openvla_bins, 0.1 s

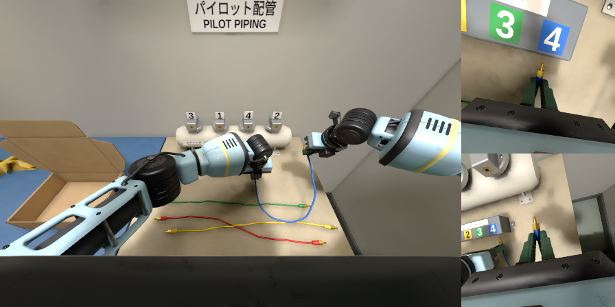R 296 -6 589, -10 30 95, 99 5 9, 11. L 106 101 671, 7 57 82, 100 -5 -5, 12. Base. Head 0 47. Camera 610, 0 -68 -73

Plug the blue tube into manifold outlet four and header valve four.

128 128 128 128 128 128 0 128 126 130 127 128 128 1 128 128 128 128 128
